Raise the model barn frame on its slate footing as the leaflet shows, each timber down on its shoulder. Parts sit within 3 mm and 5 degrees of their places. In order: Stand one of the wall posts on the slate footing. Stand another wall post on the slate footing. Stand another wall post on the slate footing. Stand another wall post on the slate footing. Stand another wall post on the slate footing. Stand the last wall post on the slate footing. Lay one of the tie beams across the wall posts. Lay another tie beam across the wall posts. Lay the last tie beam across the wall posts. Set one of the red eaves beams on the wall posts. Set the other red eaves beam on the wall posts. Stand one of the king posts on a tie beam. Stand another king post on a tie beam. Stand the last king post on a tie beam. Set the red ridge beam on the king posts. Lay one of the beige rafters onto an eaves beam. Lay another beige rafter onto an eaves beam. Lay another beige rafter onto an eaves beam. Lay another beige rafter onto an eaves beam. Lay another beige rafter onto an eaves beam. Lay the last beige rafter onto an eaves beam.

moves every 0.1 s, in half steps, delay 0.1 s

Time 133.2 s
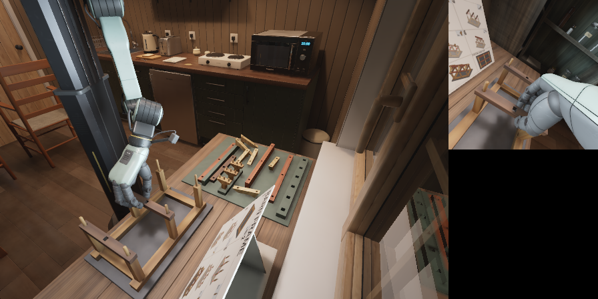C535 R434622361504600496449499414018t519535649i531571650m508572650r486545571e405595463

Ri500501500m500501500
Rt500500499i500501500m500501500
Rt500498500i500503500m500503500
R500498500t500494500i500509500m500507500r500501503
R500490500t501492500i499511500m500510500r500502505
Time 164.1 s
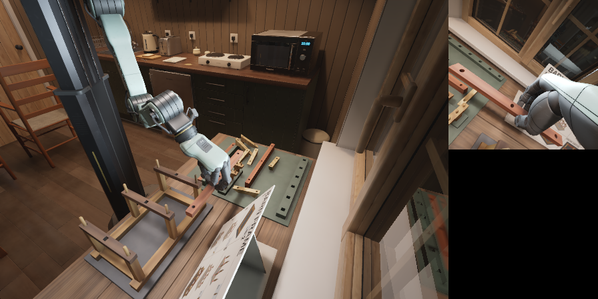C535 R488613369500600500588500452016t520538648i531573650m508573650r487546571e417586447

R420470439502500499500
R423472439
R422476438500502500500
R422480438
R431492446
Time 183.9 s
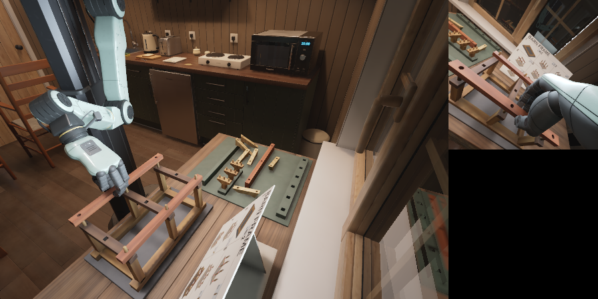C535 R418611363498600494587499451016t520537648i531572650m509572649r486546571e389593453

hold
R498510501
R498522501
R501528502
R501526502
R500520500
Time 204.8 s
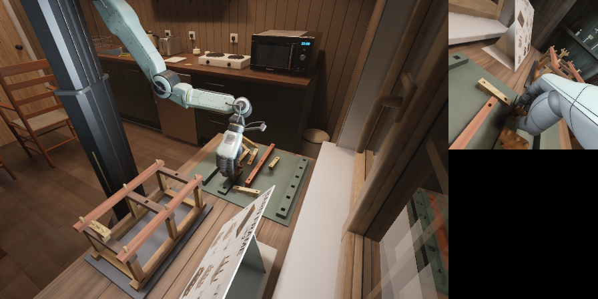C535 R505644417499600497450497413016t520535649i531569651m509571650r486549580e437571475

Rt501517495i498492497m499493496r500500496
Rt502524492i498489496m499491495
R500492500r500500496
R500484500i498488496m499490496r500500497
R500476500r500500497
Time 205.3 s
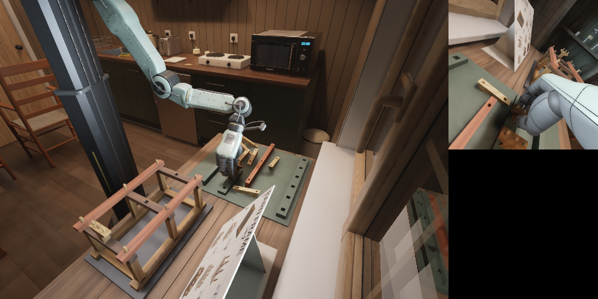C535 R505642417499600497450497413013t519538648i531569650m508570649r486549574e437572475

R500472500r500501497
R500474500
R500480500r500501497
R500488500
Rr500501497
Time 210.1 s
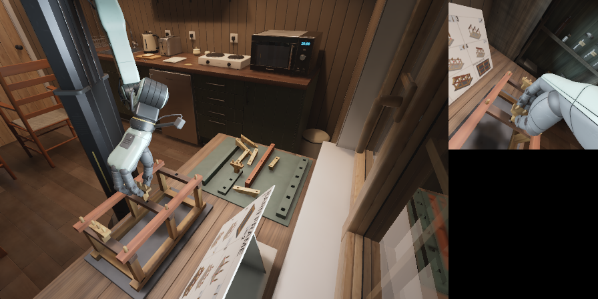C535 R439608359500600498448498415013t519538648i531569650m507570650r486545571e409577458

R502510499
R500510500
R498512501
R500512500
R500510500
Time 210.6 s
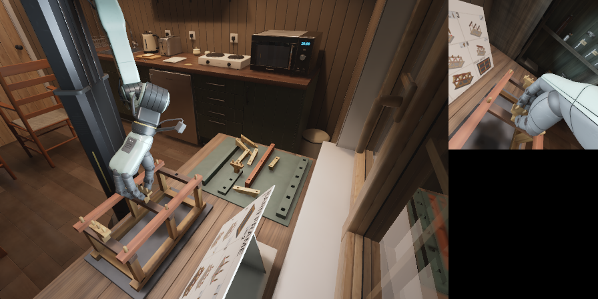C535 R439610359500600498448498415013t519538648i531569650m507570650r486545571e409578459

R500510500
R500510500
R500510500
hold
R500500500
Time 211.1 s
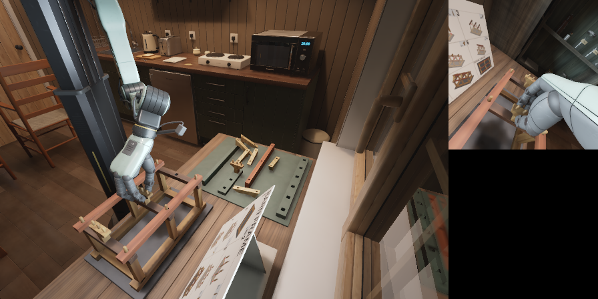C535 R439612358500600498448498415012t519538648i531569650m507570650r486545571e408578459

hold
hold
hold
hold
hold
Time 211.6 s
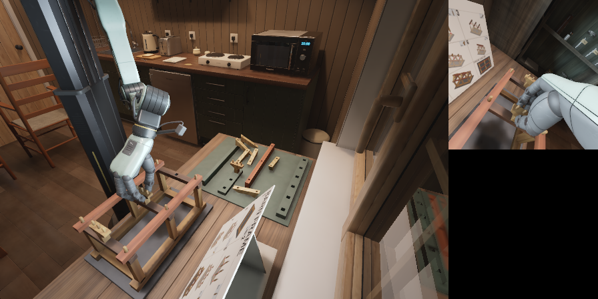C535 R439612358500600498448498415013t519538648i531569650m507571650r486545571e408578459

R500500500t501512497i499493498m500494498
R500498500t500501500i500499500m500499500
Rt500499500i500501500m500501500
hold
Rt500500499i500501499m500501499
Ri500501500m500501500
Rt500496500i500505500m500505500
Rt500491500i499511500m500509500r500501504
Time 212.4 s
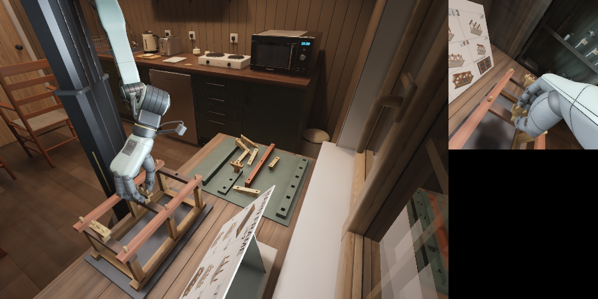C535 R439612358500600498448498415018t519536648i531572650m508573650r486545571e408578459

R500492500t500491501i500511500m500509500r500501505
R501482502t500495501r500501505
R503470503t501500501r500502505
R506460508t501502500m501501500r500502504
R525454523
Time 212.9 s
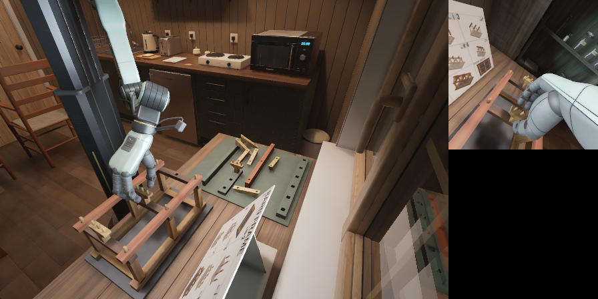C535 R439608359500600498448498415037t519527649i531583650m508583650r486547577e409577458

R546456545
R562472561
R572492570
R575508573
R573516572
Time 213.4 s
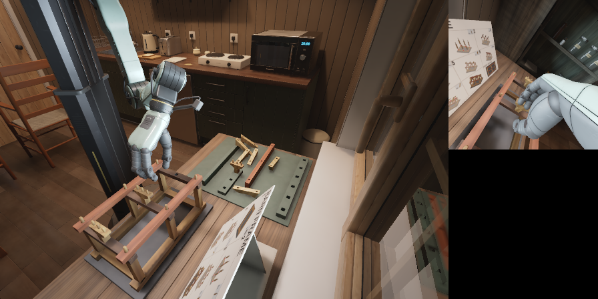C535 R455600373500600497448498415035t520529649i531583650m508583650r486548579e415577463

R572520573501498502500
R573522572
R573524572
R572524570
R571526568
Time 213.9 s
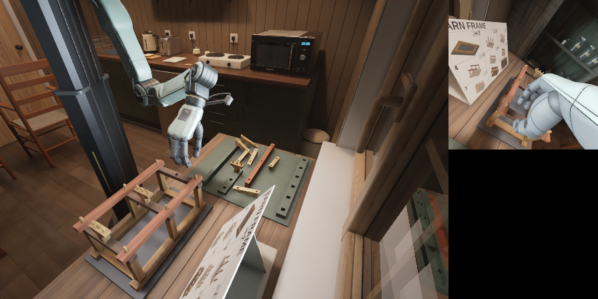C535 R475605393499600497448497415035t520529649i531583650m509583650r486548579e422577470

R571526568502498499500
R572526570
R572528570500498500500
R571532568
R568536568
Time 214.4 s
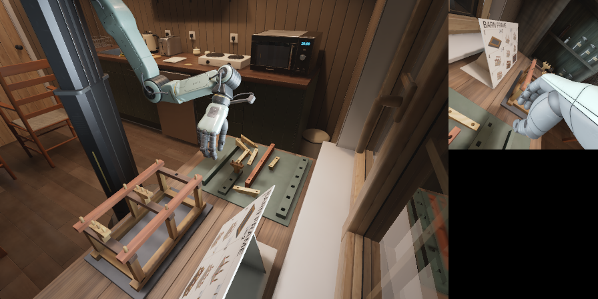C535 R495613412499600497449496414035t520529649i531583650m509583650r486548579e431575476

R565544565503498500500
R562552561
R547556547
R531558531
R516548516
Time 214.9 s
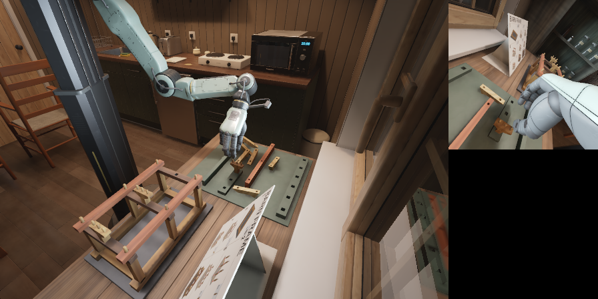C535 R510627428498600497450497414035t520529649i531583650m509583650r486548579e440570479

R505530503
R500514500
hold
hold
hold
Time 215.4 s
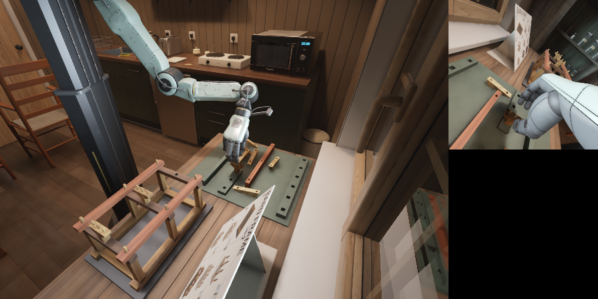C535 R512633429498600498450497413035t520529649i531583650m509583650r486548579e441570479

hold
R500516500t500503500i500494500m500496500
R499534498497498500500t500505500i500493500m500495500
R499542498i500493499m500495500
R498540501t500504500i500493499m500494500
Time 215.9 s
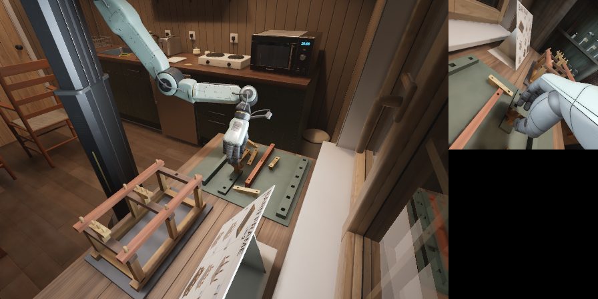C535 R512639429498600497451496413025t520533649i531577650m508578650r486548579e441570479

R501530502t500504500i500494500m500494500
R500520500t500504500m500494500
R500510500t500504500i500495500m500494500
Rt499500500i500494500m500494500
Rt500505499i499497499m499498499
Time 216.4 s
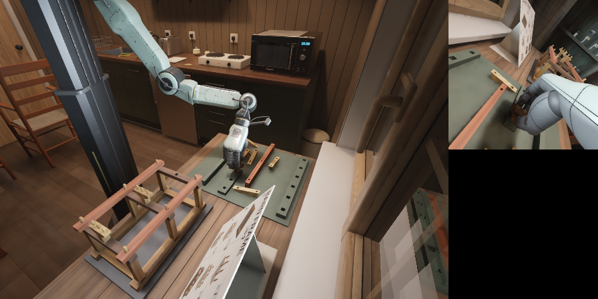C535 R512644429499600497451496413015t520536649i532570651m509571651r486548579e442569479

Rt501514496i498494498m499495497r500500497
Rt502524492i498492496m499493495r500500496
Rt503523492i498490496m499491495
R500492500t503523492i498488495m499489495r500500497
R498484501t502522493r500500497
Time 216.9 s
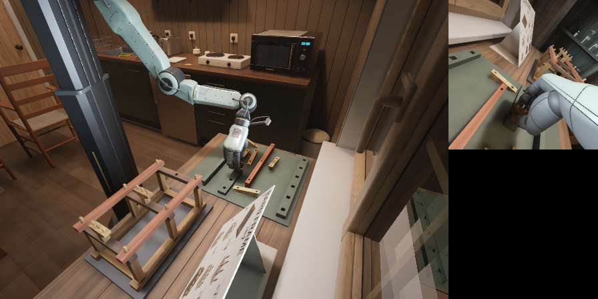C535 R512644429499600497451496413013t520539648i531570650m508571650r486548576e442569479

R498476501r500500497
R500472500r500501497
R500474500r500501497
R500480500
R500488500r500501497
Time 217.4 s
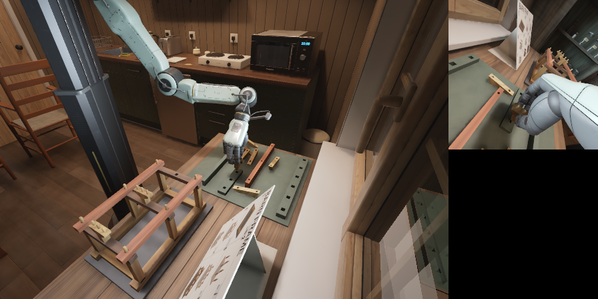C535 R512637429499600497451496413012t519539648i531570650m507570650r486549570e441570480

hold
hold
Rr500502499
Rr500498501
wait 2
Rr500498501
Rr500498501
Rr500498501
hold
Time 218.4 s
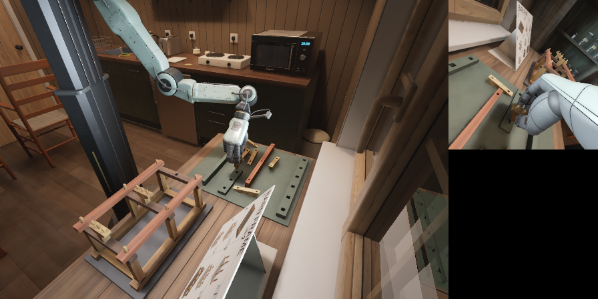C535 R512636429499600497451496413012t519539648i531570650m507570650r486546570e441570480

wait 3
R496486495
R488472489
R470458480
R453450469
R439448455502502499500
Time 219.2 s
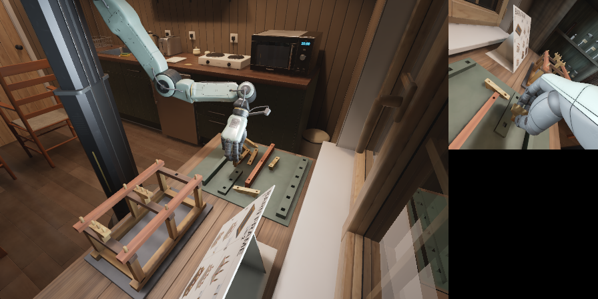C535 R509631427499600497451496413012t519539648i531570650m507570650r486546570e437572479

R429450450
R425452448
R425454445
R425456445
R422458445500502500500
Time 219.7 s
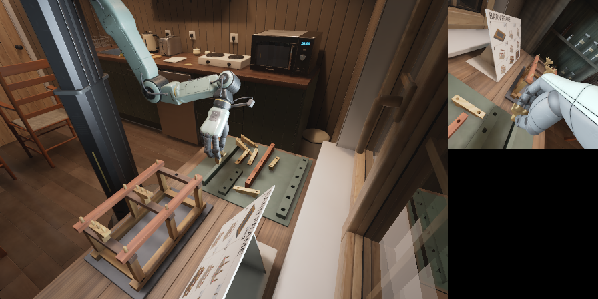C535 R488616412500600498450498413012t519539648i531570650m507570650r486546570e422579476

R422460445
R422462445
R421464444500502503500
R424468444
R432482450
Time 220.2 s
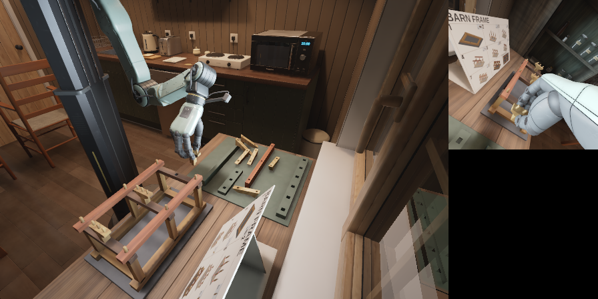C535 R466605397500600498449499414012t519539648i531570650m507570650r486546570e413581473

R444500461
R468514477
R489520493
R501516502
hold
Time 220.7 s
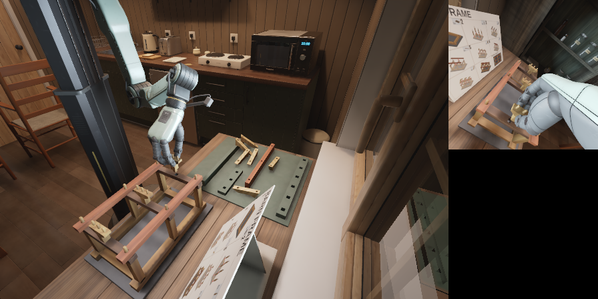C535 R456607390500600498449498414012t519539648i531570650m507570650r486546570e409582473

hold
hold
hold
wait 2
R500502500
R500506497
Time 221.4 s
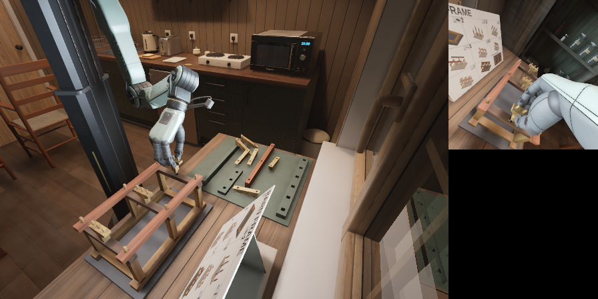C535 R456607390499600498449498414012t519539648i531570650m507570650r486546570e409582473

R500508497
R500510497
R500510500
R500510500
R501514502
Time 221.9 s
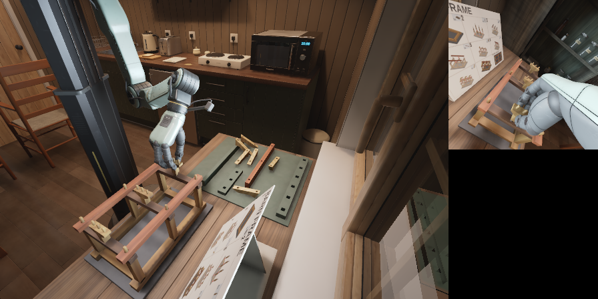C535 R456609389499600498449498414012t519539648i531569650m507570650r486546570e409582473

R500500500
hold
hold
hold
hold
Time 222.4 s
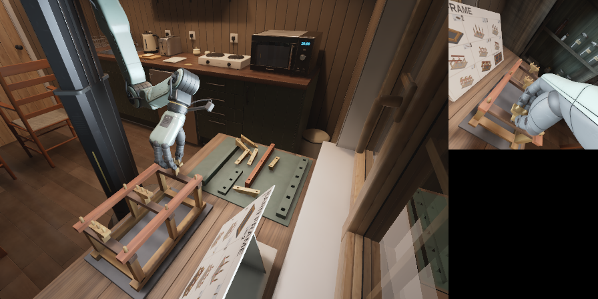C535 R456609389499600498449498414012t519538648i531569650m507570649r486546570e409582473

hold
R500492500
R500486500
R501488502
hold
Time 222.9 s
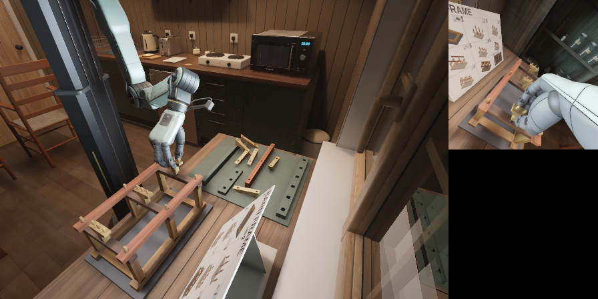C535 R456607389499600498449498414012t519538648i531569650m507570649r486546570e409581473

R500498500
hold
hold
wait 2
R500500500502502499500
R499502498505502496500
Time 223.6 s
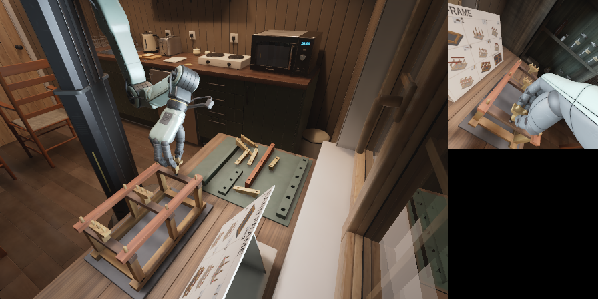C535 R456607389499600498449498414012t519538648i531569650m507570649r486546570e410581473

R499504498506502495500
R499506498
R499508498
R498510501
R500512503
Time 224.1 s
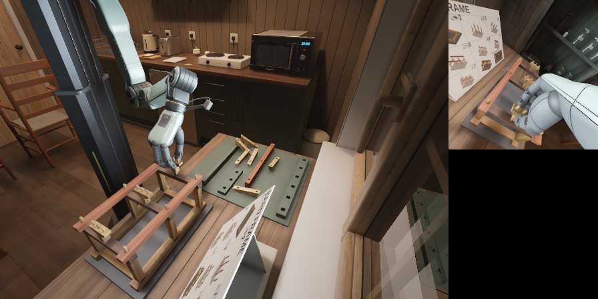C535 R456609389502600501447502415012t519538648i531569650m507570649r486546570e409581472

R501512502
R500510500
R500510500
R500512500
R500512500
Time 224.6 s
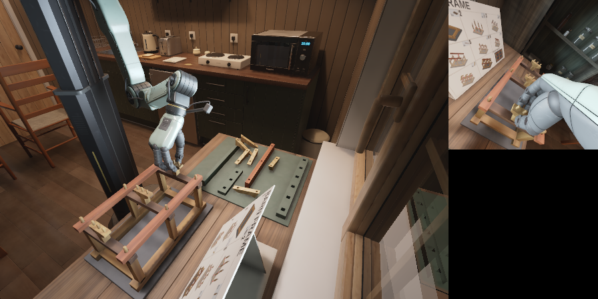C535 R456612389502600501448502415012t519538648i531569650m507570649r486546570e408582473

R500508500
R500500500
hold
hold
hold
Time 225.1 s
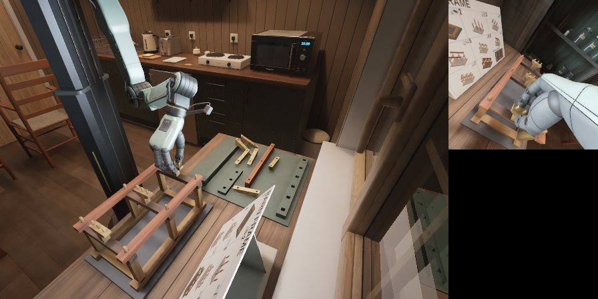C535 R456612389502600501448502415012t519538648i531569650m507570649r486546570e408582473

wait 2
R500500500t501514496i499493497m500493497
R500498500t500502500i500499500m500499500
Rt500499500i500501500m500501500
hold
Rt500500499i500501500m500501500
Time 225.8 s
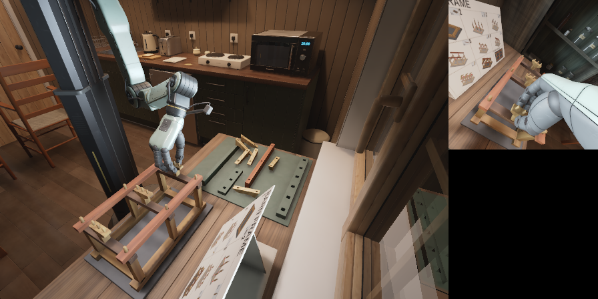C535 R456612389502600501448502415015t519536649i531570650m508571650r486546570e408582473

Rt500500499i500501500
Rt500497500i500504500m500504500
R500498500t500492500i500510499m500510499r500501504
R500492500t501492501i500511500m500510500r500501506
R500482500t501496500r500501506
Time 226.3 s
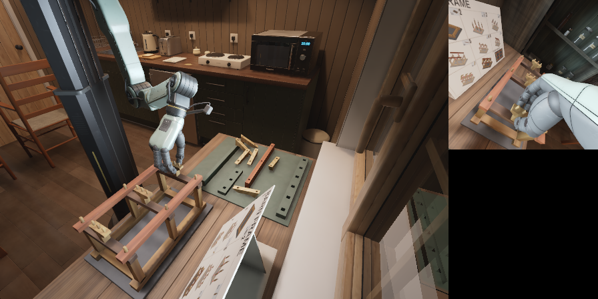C535 R456612389502600501448502415028t519531648i531578649m508579649r486546573e409582473

R504468502501498502500r500501505
R511456507501496502500t500501500r500501503
R532450520500488500500r500501502
R555454532498476501500
R568468540498468501500m501500500
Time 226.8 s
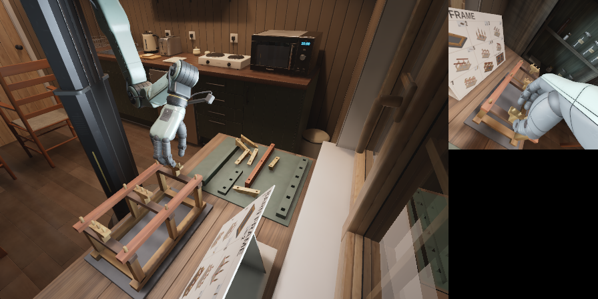C535 R460603391502600501451502413035t520529649i531583650m508583650r486548579e412581471

R572484542500464500500
R572496542500464500500
R572502542500462500500
R572506542500462500500
R573510543499464498500
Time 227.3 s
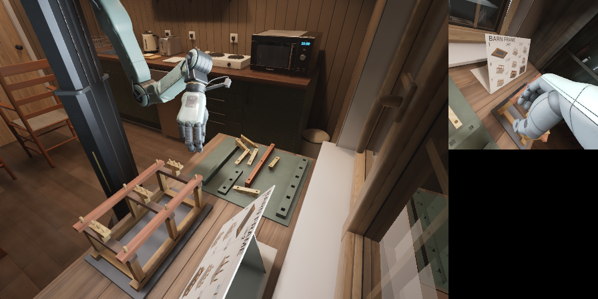C535 R481598403500600500486500401035t520529649i531583650m509583650r486548579e416580475

R573512543500464497500
R572512542500462497500
R570512540499462498500
R570514540499462498500
R570516540500464497500
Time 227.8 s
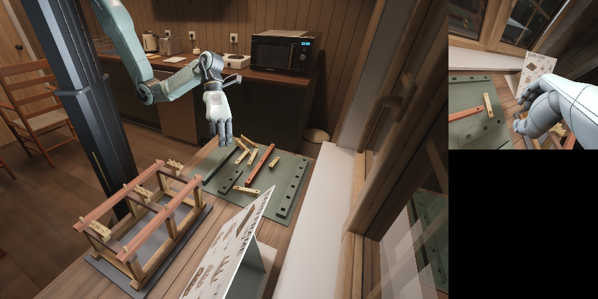C535 R501601415500600499522499402035t520529649i531583650m509583650r486548579e420580478

R570520540500464497500
R569524541499462498500
R568528540499462498500
R565534537500462497500
R561542535500464497500
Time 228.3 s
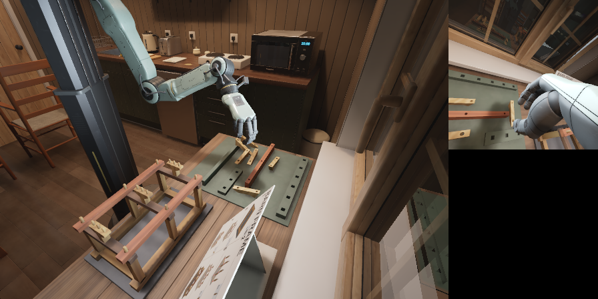C535 R520608426500600498555498416035t520529649i531583650m509583650r486548579e424578479

R557552533500464497500
R550560528500462497500
R542570522500462497500
R533576517500464497500
R520580512500474497500
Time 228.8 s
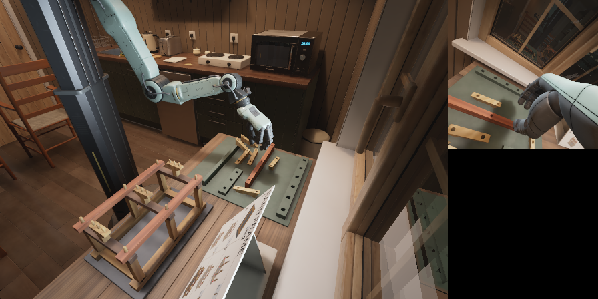C535 R534624434501600498581498441035t520529649i531583650m509583650r486548579e426577478

R511580507500482497500
R504562502
R500540500
R499520498
hold
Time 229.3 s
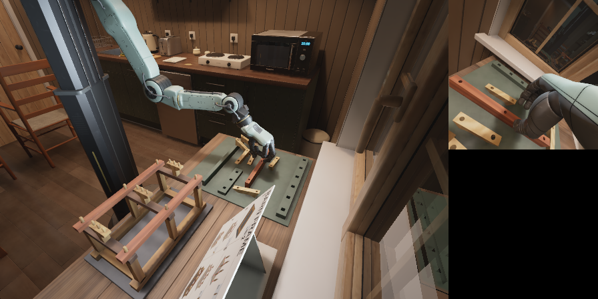C535 R537640436502600498587497450035t520529649i531583650m509583650r486548579e427577478

hold
hold
hold
R498514501t500504500i500497500m500496500
R497530500500498500500t500505500i500495500m500495500
R497538500t500505500m500495500
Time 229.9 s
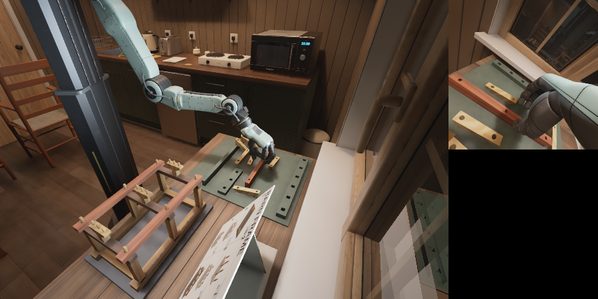C535 R537642435502600498587497450031t520531649i531582650m509581650r486548579e427577477

R499536498t500504500i500495500m500495500
R500528500t500504500i500495500m500495500
R502516499t500504500i500495500m500495500
R500506500t500504500i499495500m500495500
R500502500t500504500i499495500m500494500
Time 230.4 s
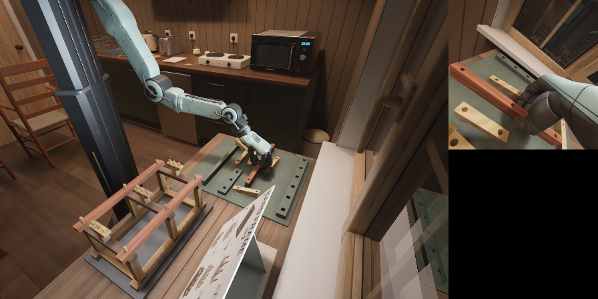C535 R537650435502600498587497451017t520538649i531574650m509573650r486548579e428576477

Rt499500500i500499500m500499500
Rt501513496i499495498m499495497r500500499
Rt502526491i498489496m499489494r500500497
R500500500t504534486i497485494m499484492r500500496
R500492500i498485494
